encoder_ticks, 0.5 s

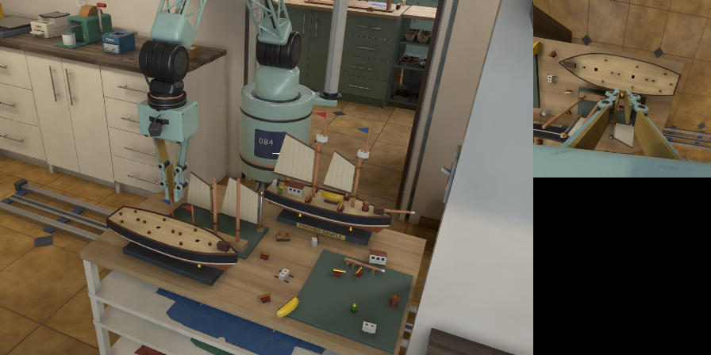R joints 12 39 100 2 41 0, 801 -156 993, 0 2 -100, -23 -97 -2, 12. Torso joints 157. Base. Camera 1814 217 1635, -87 -12 -49, -16 99 4
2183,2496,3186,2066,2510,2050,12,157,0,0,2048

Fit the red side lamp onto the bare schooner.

2269,2521,3176,2052,2495,1976,0,157,0,0,2048
